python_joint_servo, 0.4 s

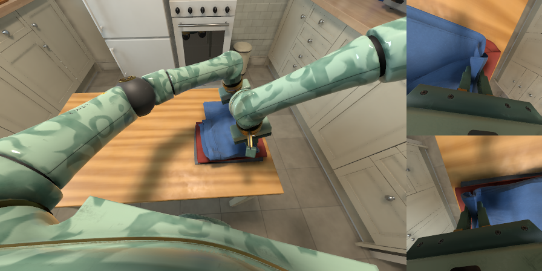R joints 123 7 -132 110 116 -79 99, 443 -111 66, 11 -33 -94, -29 89 -34, 15. L joints 84 3 -76 57 100 -86 -85, 612 -49 62, 10 -31 -95, 29 -90 33, 15. Torso joints 241. Base. Camera 176 14 501, 52 11 -85, 20 -98 0
right.servo_j([2.146, 0.128, -2.300, 1.917, 2.028, -1.382, 1.724])
right.gripper.move(0.015)
left.servo_j([1.464, 0.045, -1.333, 1.002, 1.739, -1.507, -1.487])
left.gripper.move(0.015)
torso.move(0.241)
base.move(0.000, 0.000, 0.000)

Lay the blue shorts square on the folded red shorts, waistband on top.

right.servo_j([2.149, 0.159, -2.298, 1.933, 2.025, -1.393, 1.715])
right.gripper.move(0.055)
left.servo_j([1.470, 0.022, -1.330, 0.980, 1.731, -1.497, -1.491])
left.gripper.move(0.055)
